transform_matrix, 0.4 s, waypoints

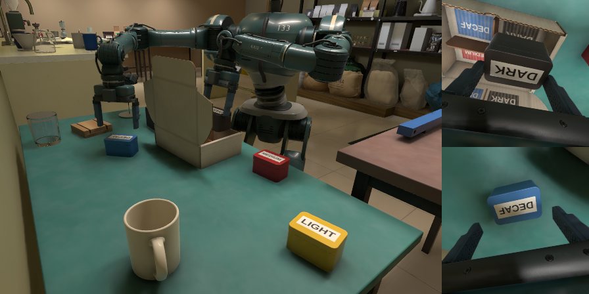R 519 -346 104, 7 2 -100, -29 96 0, 110. L 363 -77 150, 22 -10 -97, 39 92 -1, 93. Base. Camera 1144 300 397, -83 -38 -40, -42 91 2
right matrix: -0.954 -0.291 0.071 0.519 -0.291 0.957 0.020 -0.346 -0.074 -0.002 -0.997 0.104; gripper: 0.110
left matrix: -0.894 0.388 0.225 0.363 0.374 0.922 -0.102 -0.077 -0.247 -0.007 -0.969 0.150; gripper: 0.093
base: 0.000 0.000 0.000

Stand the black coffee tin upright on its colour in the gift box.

right matrix: -0.954 -0.291 0.071 0.519 -0.291 0.957 0.020 -0.347 -0.074 -0.001 -0.997 0.104
left matrix: -0.898 0.378 0.226 0.363 0.365 0.926 -0.097 -0.075 -0.246 -0.005 -0.969 0.128; gripper: 0.087
